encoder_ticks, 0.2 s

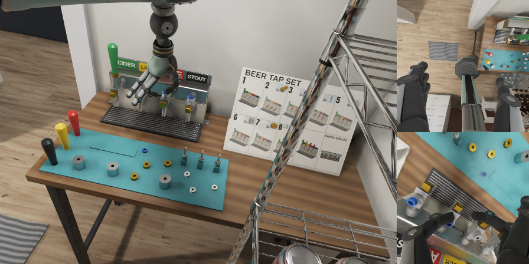R joints 88 43 -111 72 -69 5 -12, 598 -365 175, 0 -1 -100, -67 74 0, 29, tips 0 -24 129, 23 102 129, 0 22 130, -23 103 129. L joints 143 19 -128 94 -71 48 -115, 536 145 543, 0 0 -100, 0 -100 0, 126, tips 0 76 145, 23 -74 147, 0 -74 147, -23 -74 147. Torso joints 898. Base. Camera -111 -552 671, 75 5 -66, 17 -98 12
3049,2537,790,2862,1265,2105,1906,29,0,-24,129,23,102,129,0,22,130,-23,103,129,3680,2264,587,3113,1236,2598,743,126,0,76,145,23,-74,147,0,-74,147,-23,-74,147,898,0,0,2048

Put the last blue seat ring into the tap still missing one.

3021,2567,812,2914,1271,2072,2008,29,0,-24,129,23,103,129,0,23,130,-23,103,130,3678,2262,585,3108,1237,2599,740,126,0,76,145,23,-74,147,0,-74,147,-23,-74,147,898,0,0,2048
